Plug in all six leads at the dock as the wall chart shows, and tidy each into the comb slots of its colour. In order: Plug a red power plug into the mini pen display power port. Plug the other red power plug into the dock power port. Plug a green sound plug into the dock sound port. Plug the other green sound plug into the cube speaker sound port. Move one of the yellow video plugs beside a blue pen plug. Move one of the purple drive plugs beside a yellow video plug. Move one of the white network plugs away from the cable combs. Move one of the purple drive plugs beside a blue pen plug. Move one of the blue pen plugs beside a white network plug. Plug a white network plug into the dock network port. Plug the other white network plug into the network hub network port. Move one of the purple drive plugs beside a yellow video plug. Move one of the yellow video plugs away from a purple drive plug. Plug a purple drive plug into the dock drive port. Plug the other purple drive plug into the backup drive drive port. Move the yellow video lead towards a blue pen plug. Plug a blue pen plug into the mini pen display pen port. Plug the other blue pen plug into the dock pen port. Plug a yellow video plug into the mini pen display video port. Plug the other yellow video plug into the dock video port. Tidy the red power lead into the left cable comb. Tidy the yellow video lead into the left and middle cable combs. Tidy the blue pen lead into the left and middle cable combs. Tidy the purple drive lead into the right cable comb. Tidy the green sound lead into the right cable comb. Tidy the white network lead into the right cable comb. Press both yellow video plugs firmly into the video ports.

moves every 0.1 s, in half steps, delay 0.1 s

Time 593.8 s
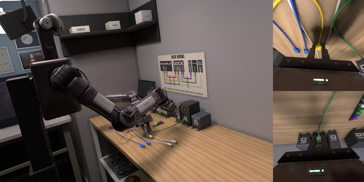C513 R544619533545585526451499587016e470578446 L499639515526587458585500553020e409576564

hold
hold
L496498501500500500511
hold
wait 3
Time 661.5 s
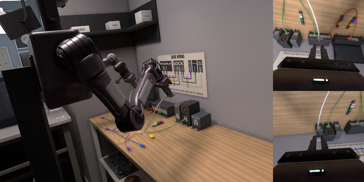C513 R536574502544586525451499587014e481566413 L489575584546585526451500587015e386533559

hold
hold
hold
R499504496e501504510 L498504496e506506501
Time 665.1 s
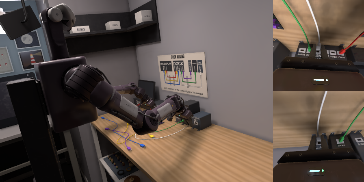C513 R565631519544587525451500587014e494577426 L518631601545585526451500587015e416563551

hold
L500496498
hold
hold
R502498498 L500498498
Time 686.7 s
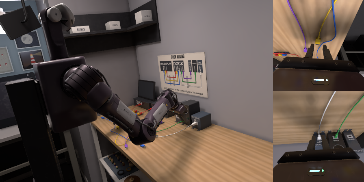C513 R555620513545585525451500587020e490583418 L441629571487592537406500466031e368592510

L500494498
hold
hold
hold
R499490496e506486503 L498488498e504494501
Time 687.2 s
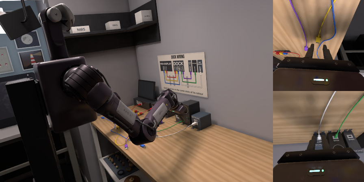C513 R555620513545585525451500587020e490583418 L441628571486592537406500465031e369592511

R499474496e506470503 L498474498e506478501
R499458496e503458506 L499460496e506464501
R498450496e501454506 L499450496e506460503
R498448498e501456508 L499448496e506460503
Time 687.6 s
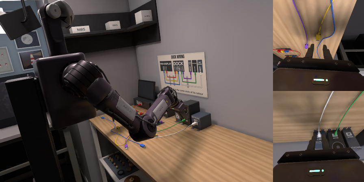C513 R555615513545585525451500587020e491578418 L441623571486592537406500465031e369588510

R500454498e501456508 L500454498e506462503
R499458496e503456506 L500458498e504460503
R499460496e502456504 L500460498e502460504
R499460496e501458504 L498460496e502460504
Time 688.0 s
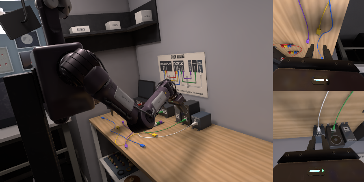C513 R555604513545585525451500587020e491569418 L441612571486592537406500465031e369579510

R498468496e501458504 L498466496e502460502
R498482496e502468504 L500480498e502470504
Le502490504
hold
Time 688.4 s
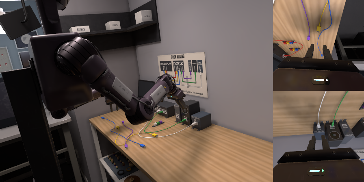C513 R555598513545585525451500587020e491561418 L441606571486592537406500465031e369570510

R500498498
hold
L498498496500500500503
R499500496 L500502484500502500500
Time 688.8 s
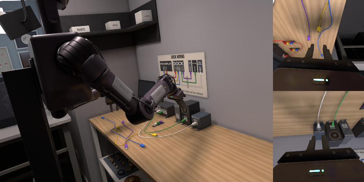C513 R555598513545585525451500587020e491561418 L442606571486592537406500465031e369571510

R499506496 L506506469
R499514496 L513514446498504500500
R499522496 L520522421496508499500
R499526496 L524526404496508499500
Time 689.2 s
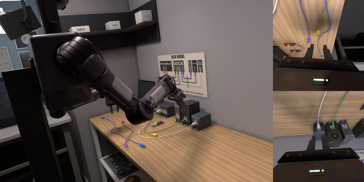C513 R555600513545585525451500587020e491561417 L443608564487592537406500467034e367570510

R498526496 L525528398496508499500
R498528498 L527528396496510497500
R500528498 L527530396494510497500
R500526498 L529530395494508499500
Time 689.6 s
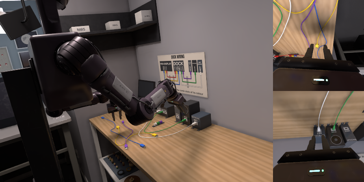C513 R555606513545585525451500587020e491561417 L449614543491593535403500474034e364568512

R499528496 L529530395494508499500e529510504
R500528498 L529530395494508499500
R498528498 L527530394494510499500
R498526498 L525528398494510497500
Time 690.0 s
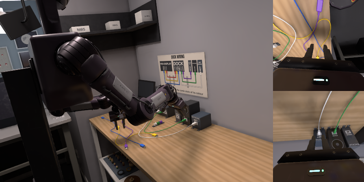C513 R555613513545586525451500587020e491561417 L455621520493595531402500480034e369569515

R498524496 L524528404494508497500
R498520496 L520522423496506499500
R498514498 L515514446496504501500
L508506471
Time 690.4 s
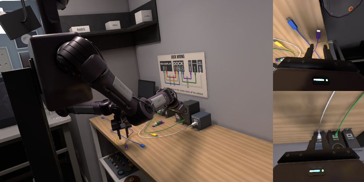C513 R555619513545585525451500587020e491561417 L460628500496596528401500486034e378571516

hold
R498498498
hold
L498500498
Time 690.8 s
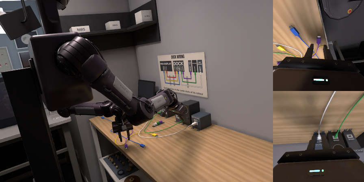C513 R555620513545585526451500587020e490561418 L461628496496596527401500487034e379572514

hold
L498502498
L498508500500500498500
L498518500
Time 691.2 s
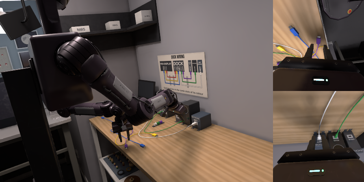C513 R555620513545585525451500587020e490561418 L461629496496596527401500487034e379572514

L498530500
L500536500500498500500
L498534500
L498528500
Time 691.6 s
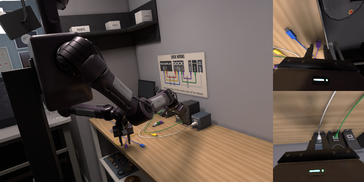C513 R555620513545585525451500587020e490561418 L461636497496596527401500486034e380572515

L498518500
L500510498
hold
hold
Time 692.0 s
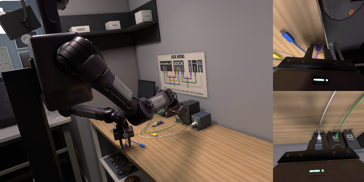C513 R555620513545585525451500587020e490561418 L461640497496596527401500486034e380572516

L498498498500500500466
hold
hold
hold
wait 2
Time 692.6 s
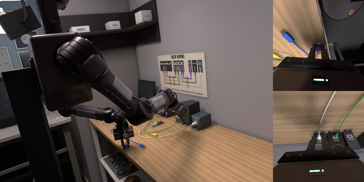C513 R555620513545585525451500587020e490561418 L461640497496596527401500486017e380572515

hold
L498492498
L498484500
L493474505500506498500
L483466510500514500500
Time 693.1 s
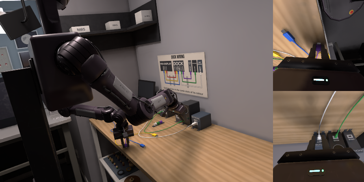C513 R555620513545585525451500587020e490561418 L461638497497596527401500486017e380572515

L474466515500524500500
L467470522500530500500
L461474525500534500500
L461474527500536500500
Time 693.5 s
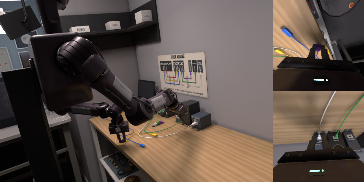C513 R555620513545585526451500587020e490561418 L456631501502596526400501503018e371569519

L461476527502536500500
L463478527502536500500
L465480529500536500500
L466484531500536502500
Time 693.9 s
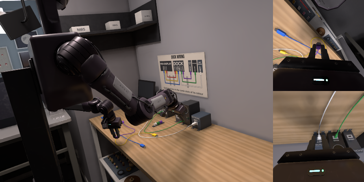C513 R555620513545585525451500587020e490561418 L448626507509596525405501531017e358562523

L466486531502536500500
L468486532502536500500e453472482
L470488534500536500500e457480467
L468490532500536500500e463480466
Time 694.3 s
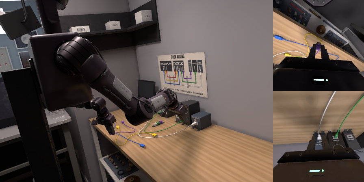C513 R555620513545585525451500587020e490561418 L441623515516596522418501557017e346554520

L468488530500536502500e469482480
L468488532500536502500e477480493
L470490534500536500500e479470509
L472492534500536500500
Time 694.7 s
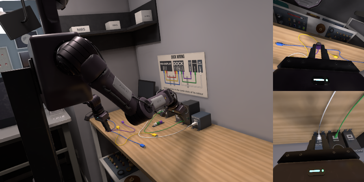C513 R555620513545585525451500587020e490561418 L434620522521596516437501578017e338548516

L475494538502536500500
L477500541502536500500
L481502543500536500500
L482502545500536500500
